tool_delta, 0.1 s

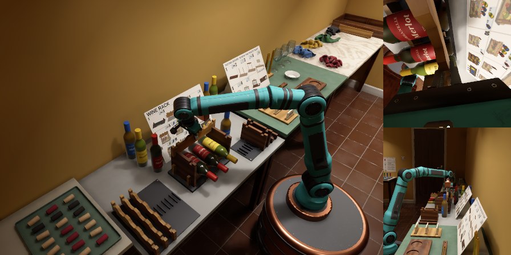R 24 903 1025, 24 94 24, -72 0 69, 14. Base. Camera 1085, 1 64 77, 100 -1 0

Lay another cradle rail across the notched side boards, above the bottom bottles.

R503500507500500500486 B500500500
